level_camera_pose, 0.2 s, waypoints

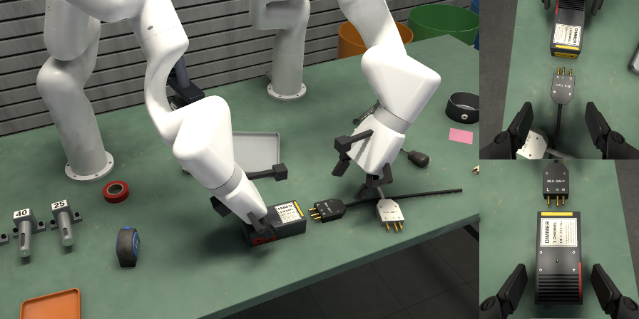R 28 719 662, 48 87 15, 30 0 -95, 89. L 227 681 728, -45 87 -21, -42 0 91, 75. Camera 774, -2 64 77, 100 3 0
R507680416548587515530500405089 L557670432455587479458500591075

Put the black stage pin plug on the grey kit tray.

R510676417548586515530500405089 L561668432458586471443500583075
